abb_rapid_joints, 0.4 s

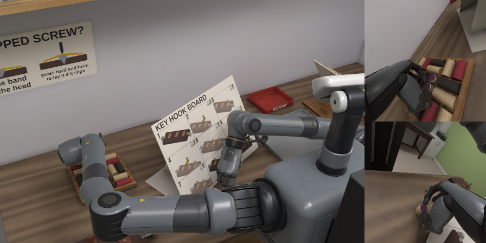R joints 52 38 -54 118 96 -80 -49, 380 43 790, 0 -1 -100, -64 77 0, 9, tips 17 28 108, 25 61 109, 6 45 63, -14 43 57. L joints 44 83 -50 86 107 -47 -29, 617 434 791, 0 -1 -100, -84 55 0, 9, tips 17 -28 108, 25 -61 110, 6 -45 63, -14 -43 57. Torso joints 518. Base. Camera -441 627 1793, 72 -35 -60, -43 -90 1
T_ROB_R: MoveAbsJ [52.1,38.3,-54.5,117.7,95.6,-79.9,-49.3], vmax, fine, tool0;
T_ROB_R: g_MoveTo 8.8;
T_ROB_R: Set_thumb [17.0,27.7,108.4];
T_ROB_R: Set_index [25.2,60.9,109.2];
T_ROB_R: Set_middle [5.6,45.1,63.5];
T_ROB_R: Set_ring [-13.6,43.0,56.7];
T_ROB_L: MoveAbsJ [43.6,83.2,-50.4,85.9,107.5,-47.0,-28.8], vmax, fine, tool0;
T_ROB_L: g_MoveTo 9.1;
T_ROB_L: Set_thumb [17.4,-27.6,108.3];
T_ROB_L: Set_index [25.2,-60.9,109.8];
T_ROB_L: Set_middle [5.6,-45.4,63.4];
T_ROB_L: Set_ring [-13.5,-42.6,56.6];
Set_torso [517.5];
Set_base [0.0,0.0,0.0];

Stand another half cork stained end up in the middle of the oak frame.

T_ROB_R: MoveAbsJ [51.3,38.2,-55.4,117.3,94.6,-79.2,-50.0], vmax, fine, tool0;
T_ROB_R: g_MoveTo 0.0;
T_ROB_R: Set_thumb [18.0,29.7,107.4];
T_ROB_R: Set_index [25.2,58.9,108.2];
T_ROB_R: Set_middle [5.6,45.2,63.5];
T_ROB_R: Set_ring [-13.5,43.1,56.7];
T_ROB_L: MoveAbsJ [44.0,83.7,-50.0,86.3,107.6,-47.6,-28.3], vmax, fine, tool0;
T_ROB_L: g_MoveTo 17.8;
T_ROB_L: Set_thumb [17.5,-20.7,109.2];
T_ROB_L: Set_index [26.2,-69.4,109.7];
T_ROB_L: Set_middle [5.6,-44.4,67.4];
T_ROB_L: Set_ring [-13.5,-41.6,60.6];
Set_base [0.0,-0.1,0.0];
